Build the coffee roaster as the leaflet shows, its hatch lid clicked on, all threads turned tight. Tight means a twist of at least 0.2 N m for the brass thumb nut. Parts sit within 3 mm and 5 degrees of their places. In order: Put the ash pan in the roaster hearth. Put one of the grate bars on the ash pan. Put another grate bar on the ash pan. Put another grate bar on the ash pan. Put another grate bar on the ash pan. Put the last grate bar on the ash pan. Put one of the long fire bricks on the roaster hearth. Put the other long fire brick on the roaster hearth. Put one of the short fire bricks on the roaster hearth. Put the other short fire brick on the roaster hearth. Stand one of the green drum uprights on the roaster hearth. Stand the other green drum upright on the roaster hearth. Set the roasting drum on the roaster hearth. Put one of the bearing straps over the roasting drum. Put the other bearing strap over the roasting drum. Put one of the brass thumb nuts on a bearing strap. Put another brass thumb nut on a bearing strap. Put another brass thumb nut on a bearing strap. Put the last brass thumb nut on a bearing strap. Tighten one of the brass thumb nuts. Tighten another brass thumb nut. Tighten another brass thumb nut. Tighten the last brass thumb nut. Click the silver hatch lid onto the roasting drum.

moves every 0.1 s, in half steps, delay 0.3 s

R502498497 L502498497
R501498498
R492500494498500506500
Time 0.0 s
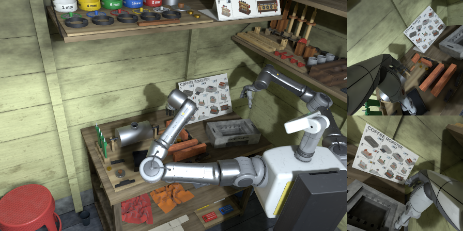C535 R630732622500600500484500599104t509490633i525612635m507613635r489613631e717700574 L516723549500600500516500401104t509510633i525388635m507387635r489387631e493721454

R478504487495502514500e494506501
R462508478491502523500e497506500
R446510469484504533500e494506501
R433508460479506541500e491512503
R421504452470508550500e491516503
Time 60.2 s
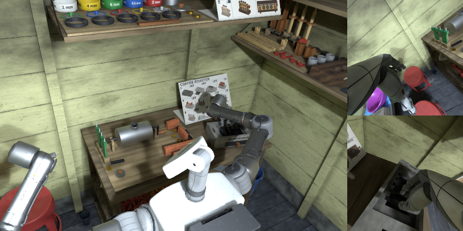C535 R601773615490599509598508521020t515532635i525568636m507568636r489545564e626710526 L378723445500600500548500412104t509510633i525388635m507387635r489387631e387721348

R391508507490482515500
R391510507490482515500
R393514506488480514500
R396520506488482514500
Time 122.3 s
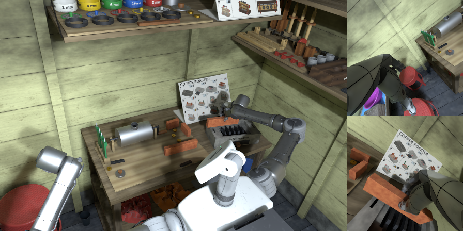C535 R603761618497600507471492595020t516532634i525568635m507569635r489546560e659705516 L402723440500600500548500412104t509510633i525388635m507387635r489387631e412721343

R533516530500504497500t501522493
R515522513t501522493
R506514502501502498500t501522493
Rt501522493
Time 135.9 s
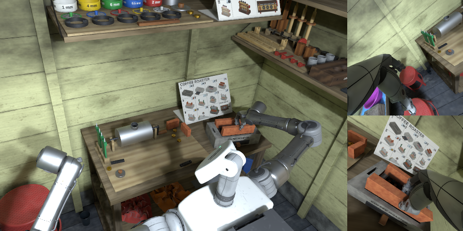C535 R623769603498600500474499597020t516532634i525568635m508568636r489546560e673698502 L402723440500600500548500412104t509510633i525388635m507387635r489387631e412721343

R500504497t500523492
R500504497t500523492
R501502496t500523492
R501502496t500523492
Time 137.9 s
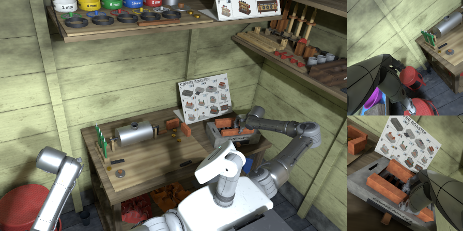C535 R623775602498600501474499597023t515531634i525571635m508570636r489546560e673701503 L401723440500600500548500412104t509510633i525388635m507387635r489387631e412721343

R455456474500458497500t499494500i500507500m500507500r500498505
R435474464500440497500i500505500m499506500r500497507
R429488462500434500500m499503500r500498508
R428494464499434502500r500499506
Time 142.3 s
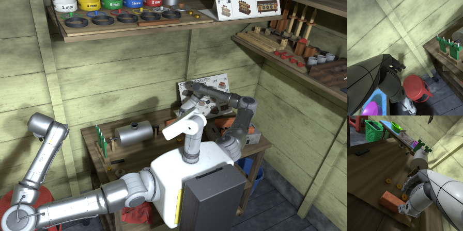C535 R540778622500600500412500452036t514525634i525577635m507577636r489543571e618714574 L375723487500600500549500413104t509510633i525388635m507387635r489387631e387721389

R501534498
R500528500
R501518498
R501508498 L502498497
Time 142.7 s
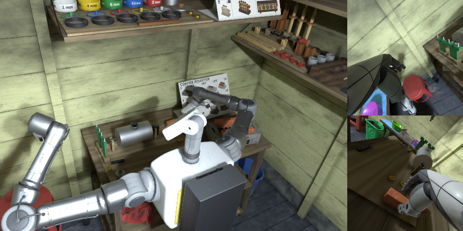C535 R540785621500600500412500452036t514525634i525577635m507577636r489543571e618718574 L375723486500600500549500413104t509510633i525388635m507387635r489387631e387721389

R501500498500500500500
hold
R501498498
hold
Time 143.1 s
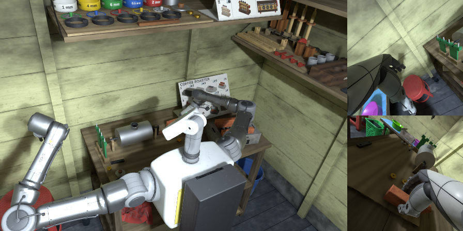C535 R540788621500600500412500452036t514525634i525577635m507577636r489543571e618719574 L375723486500600500549500413104t509510633i525388635m507387635r489387631e387721389

hold
R504498498
R506500499
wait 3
R500496497
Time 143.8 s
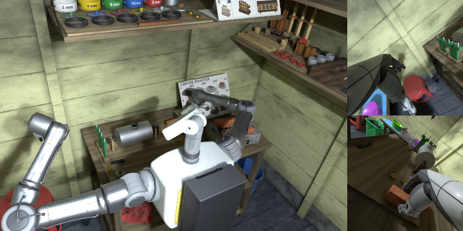C535 R541788621500600500412500452036t514525634i525577635m507577636r489543571e618719574 L375723486500600500549500413104t509510633i525388635m507387635r489387631e387721389

R499494494
hold
hold
R501498498
hold
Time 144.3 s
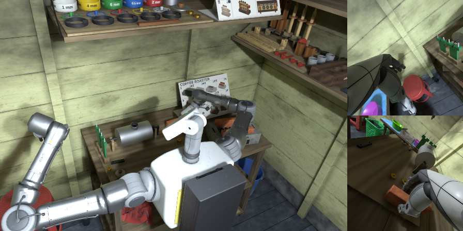C535 R540788621500600500412500452036t514525634i525577635m507577636r489543571e618719574 L375723486500600500549500413104t509510633i525388635m507387635r489387631e387721389

Rt500502500i500498500m500497500
Rt501505500i500495500m500494499
Rt501505500m500494499
Rt501505500i500495500m500494500
Rt501504500i500495500m500495500
Rt501504500i500495500m500495500
Rt500499500i500497500m500500499
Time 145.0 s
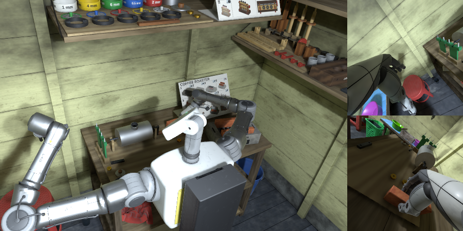C535 R540788621500600500412500452028t515529634i525573635m507572635r489543571e618719574 L375723486500600500549500413104t509510633i525388635m507387635r489387631e387721389

Rt500505499i500498499m500497499r500500499
Rt501511497i500496498m500495498r500500497
Rt501516496i499494498m500493498
R501494498t501514496r500500497
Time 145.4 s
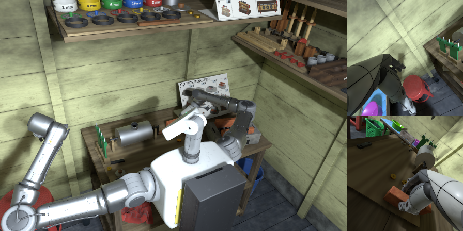C535 R540788621500600500412500452023t515530635i525569636m507569636r489543571e618719574 L375723486500600500549500413104t509510633i525388635m507387635r489387631e387721389

R505472496t501514496i499493498m499492497r500500497
R513446495500502500500t501513496r500500497e509470497
R540428491500506500500t501513496r500500497e531454483
R568422486500508500500t501513496r500501497
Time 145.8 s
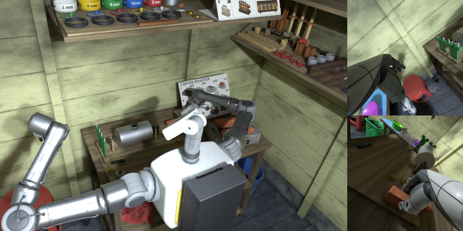C535 R540787621500600500412500452021t516532634i525569635m507569636r489543568e619718573 L375723487500600500549500413104t509510633i525388635m507387635r489387631e387721389

R589428481499512502500t501514496r500501497
R600438479499514502500t501514496r500501497
R604450480500514500500t501514496r500501497
R606454481500514500500t501514496
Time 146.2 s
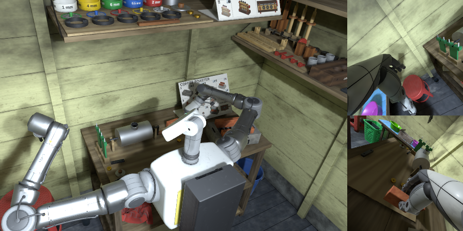C535 R548775619501600500411501455020t516532634i526569635m507569635r489544565e626710569 L375724486500600500549500413104t509510633i525388635m507387635r489387631e387721390

R607456480498514499500t501514496r500501499e553452442
R605456478498514499500t501514496r500501499
R599462481500514500500t501514496
R589474481500512500500t501514496
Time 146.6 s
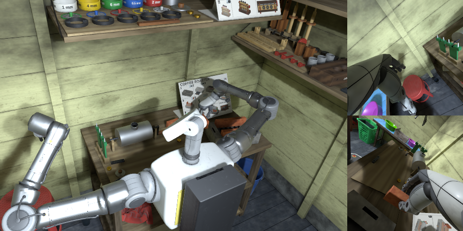C535 R573762615500600501406500466020t516532634i526569635m507569635r489545561e645698553 L376723486500600500549500413104t509510633i525388635m507387635r489387631e387721390

R562496487500508500500t501514496
R535516492498504499500t501514496
R512516496t501514496
Rt501514496
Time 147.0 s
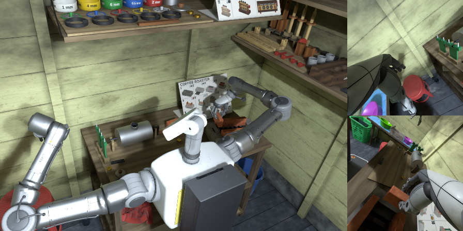C535 R592756611499600501403500475020t516532634i526569635m507569635r489546560e651692543 L376723486500600500549500413104t509510633i525388635m507387635r489387631e387721390

Rt501514496
Rt501514496
Rt501514496
Rt501514496
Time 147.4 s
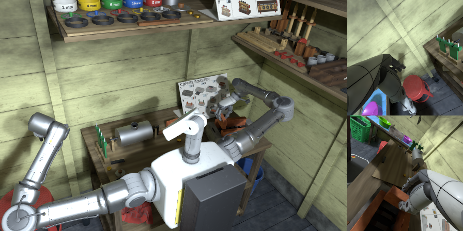C535 R596759611500600500403500477020t516532634i526569635m507569635r489546560e652691541 L376723487500600500549500413104t509510633i525388635m507387635r489387631e387721390

R500498500t501514496
R499498502501500498500t501514496
R498498503501498496500t501514496
R496498502t501514496
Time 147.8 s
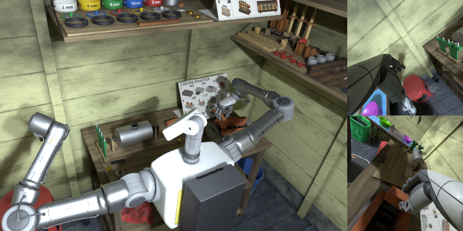C535 R596759610500600500403500477020t516532634i526569635m507569635r489546560e652691542 L376723487500600500549500413104t509510633i525388635m507387635r489387631e387721390

R496500502t501514496
R500504500t501514496
R501506498t500514496
R501506498t500514496
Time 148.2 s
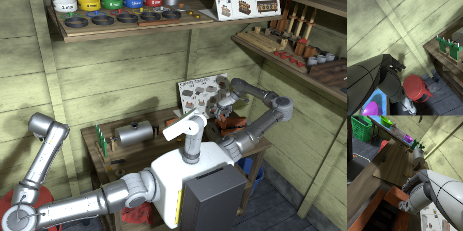C535 R596759611502600500403502476020t516532634i526569635m507569635r489546560e651692543 L376723487500600500549500413104t509510633i525388635m507387635r489387631e387721390

R501508498t500514496
R501508498t500514496
R500510497t500514496m500493498
R500510500t500514496
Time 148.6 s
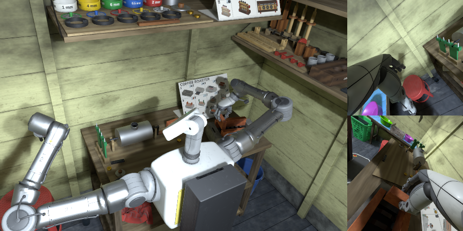C535 R596761612502600500403502476020t516532634i526569635m507569635r489546560e651693543 L376723486500600500549500413104t509510633i525388635m507387635r489387631e387721390

R501508498t500514496
R500506497t500514496
R500506497t500514496
R500506497t500514496
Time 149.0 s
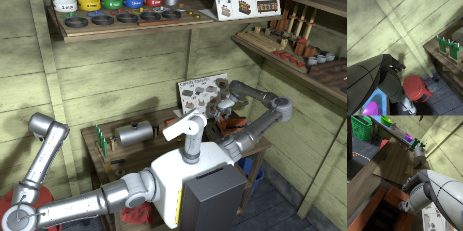C535 R596764612502600500403502476020t516532634i526569635m507569636r489546560e651693544 L376723487500600500549500413104t509510633i525388635m507387635r489387631e387721390

R500506497t500514496
R500508497t500514496
R501508498t500514496
R501506498t500514496
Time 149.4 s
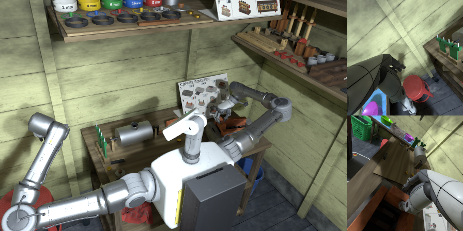C535 R596766612502600500403502476020t516532634i526569635m507569636r489546560e651694544 L376723486500600500549500413104t509510633i525388635m507387635r489387631e387721390

R500506497t500514496
R500508497t500514496
R501508498t500514496
R501506498t500514496
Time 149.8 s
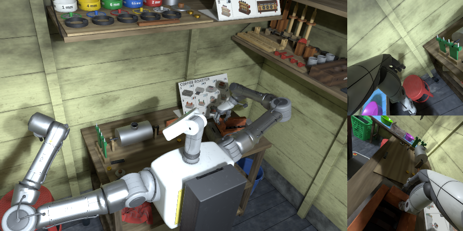C535 R596768612502600500403502476020t516532634i526569635m507569636r489546560e651695545 L376723487500600500549500413104t509510633i525388635m507387635r489387631e387721390

R501506496t500514496
R501508496t500514496
R500508497t500514496
R500506497t500514496
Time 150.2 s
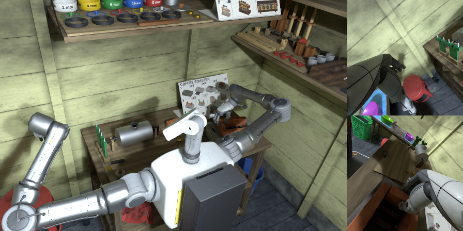C535 R595771612502600500403502476020t516532634i526569635m507569636r489546560e651695545 L376723487500600500549500413104t509510633i525388635m507387635r489387631e387721390

R500506497t500514496
R498506499t500514496
R498506499t500514496
R500508497t500514496
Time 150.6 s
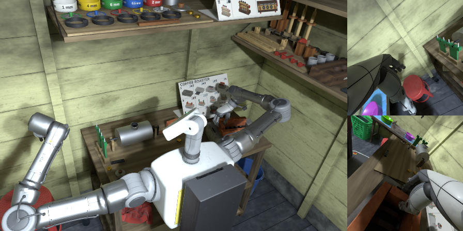C535 R595773612502600500403502476020t516532634i526569635m507569636r489546560e651696545 L376723487500600500549500413104t509510633i525388635m507387635r489387631e387721390

R500506497t500514496
R500500497t500514496
Rt500514496
Rt500514496
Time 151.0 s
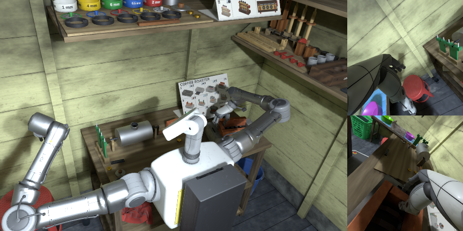C535 R595775612502600500403502476020t516532634i526569635m507569636r489546560e651697546 L376723487500600500549500413104t509510633i525388635m507387635r489387631e387721390

Rt500514496
R500498497t500514496
R500494497t500514496
R500492497t500514496
R500492497t500514496
R501496496t500514496
R501502496t500514496
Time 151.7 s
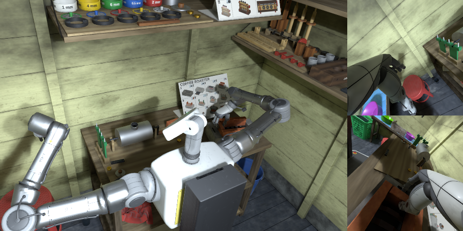C535 R595775611502600500403502476020t516532634i526569635m507569636r489546560e651697546 L376723487500600500549500413104t509510633i525388635m507387635r489387631e387721390

R500504497t500514496
Rt500514496
Rt500514496
Rt500514496
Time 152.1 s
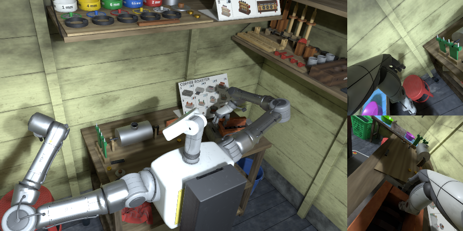C535 R595775611502600500403502476020t516532634i526569635m507569636r489546560e651697546 L376723486500600500549500413104t509510633i525388635m507387635r489387631e387721390

Rt500514496
Rt500507498i499497499m500496498
Rt500501500i500499500m500499500
R501498498t500499500i500501500m500501500
R501496498
R500482497t500500499i500502500m500502500
R498456499i500502500m500502500
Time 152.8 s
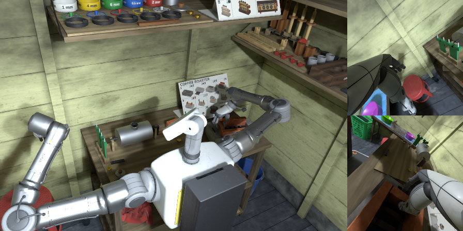C535 R595775611502600500403502476022t515530634i526569635m507569635r489546560e651697546 L376723486500600500549500413104t509510633i525388635m507387635r489387631e387721390

R474448506500512500500t499496500i500505500m500505500r500500501
R430466520500534500500t499494500i500505500m500506500r500498505
R397490528500548500500t499495500i500505500r500499506
R387506533502552501500t500498500r500499506
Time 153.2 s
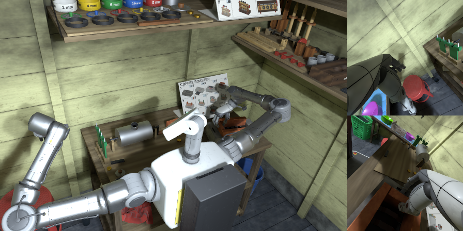C535 R595771611502600500403502476025t515530634i526571635m507571636r489546560e651695545 L376723487500600500549500413104t509510633i525388635m507387635r489387631e387721390

R387512533502554501500r500499506e472516537
R388514531503554502500r500499505e467518540
R385512532503554502500e457522548
R383514531503554502500e448532554
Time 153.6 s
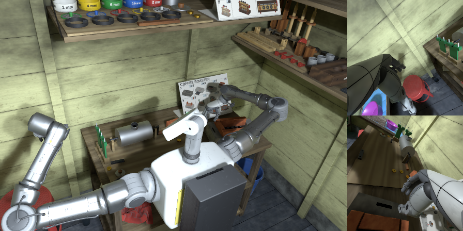C535 R573768618503600499401503512036t514525634i526576635m507576636r489545567e646698551 L375723487500600500549500413104t509510633i525388635m507387635r489387631e387721390

R383514531505552503500r500500501
R385514532505552503500
R391516531505552503500
R397518528505548503500
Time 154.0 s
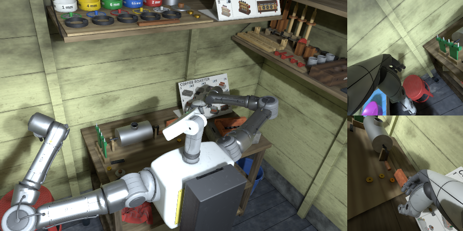C535 R548771625502600498413503550036t514525634i526577635m507577636r489544571e635704562 L376723486500600500549500413104t509510633i525388635m507387635r489387631e387721390

R416522522504540501500
R443526516504528501500
R469522510503516500500
R489512502502506501500
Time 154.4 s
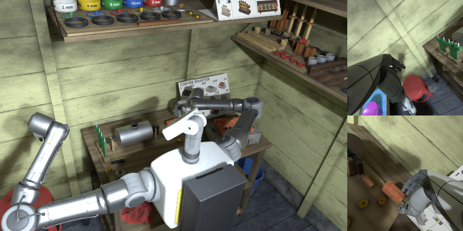C535 R527774632500600499434501575036t514525634i526577635m507577636r489544571e622712572 L375723486500600500549500413104t509510633i525388635m507387635r489387631e387721389

hold
hold
hold
hold
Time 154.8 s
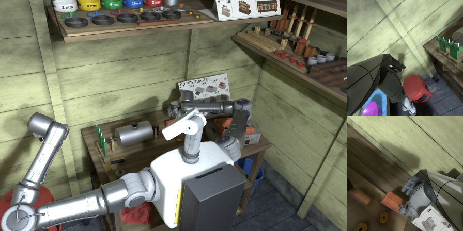C535 R518779634500600500445500584036t514525634i526577635m507577636r489544571e614718576 L375723486500600500549500413104t509510633i525388635m507387635r489387631e387721389

hold
R502500501
hold
R503498500
hold
